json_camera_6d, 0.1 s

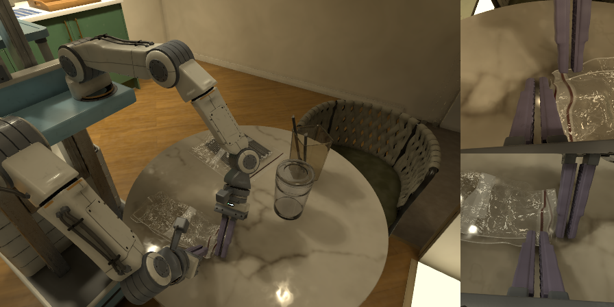R -73 246 691, 28 15 95, 91 26 -31, 5. L -23 253 704, -24 97 1, -92 -23 32, 6. Camera 1411, 0 -77 -64
{"right": {"position": [-0.073, 0.246, 0.691], "rotation": [0.296, -0.953, 0.061, 0.912, 0.263, -0.314], "gripper": 0.005}, "left": {"position": [-0.023, 0.253, 0.704], "rotation": [-0.310, -0.067, -0.949, -0.920, -0.232, 0.317], "gripper": 0.006}}

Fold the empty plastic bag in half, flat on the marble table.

{"right": {"position": [-0.073, 0.247, 0.692], "rotation": [0.296, -0.953, 0.061, 0.912, 0.263, -0.314], "gripper": 0.008}, "left": {"position": [-0.023, 0.255, 0.705], "rotation": [-0.310, -0.065, -0.949, -0.920, -0.232, 0.316], "gripper": 0.008}}
